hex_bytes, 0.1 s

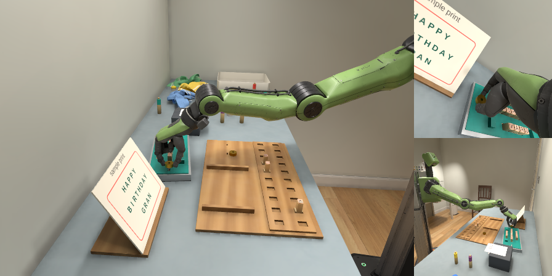R -99 429 744, -3 100 0, -99 -3 13, 10, tips 16 29 124, 15 64 125, 6 45 63, -10 43 56. Base. Camera 482, 1 42 91, 100 -3 0

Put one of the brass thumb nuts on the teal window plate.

7FE800810800800800FFF800800800800800800800800800800800800800800800
